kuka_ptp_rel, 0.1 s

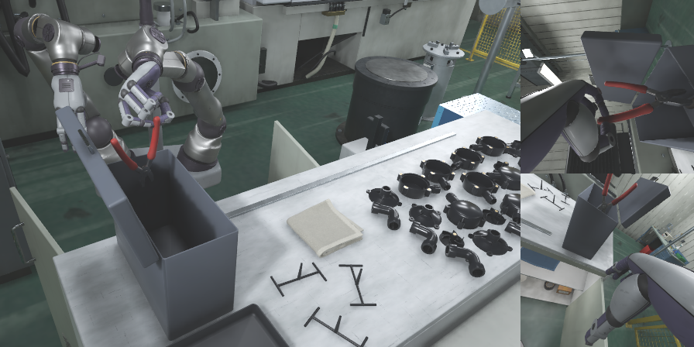R joints -36 -7 106 -40 64 43, 395 -212 186, 0 0 -100, 100 0 0, 106, tips 16 -12 136, 28 115 137, 5 116 138, -18 116 134. L joints -44 47 38 -65 47 -12, 678 -28 345, 76 44 -48, -60 76 -25, 0, tips 16 -38 114, 24 -61 113, 6 -32 79, -11 -28 71. Camera 1432 -78 764, -77 28 -57, 29 95 8

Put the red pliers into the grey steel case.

L: PTP_REL {A1 0.56, A2 1.60, A3 -0.95, A4 1.03, A5 1.03, A6 1.47}
L: GRIP(0.3)
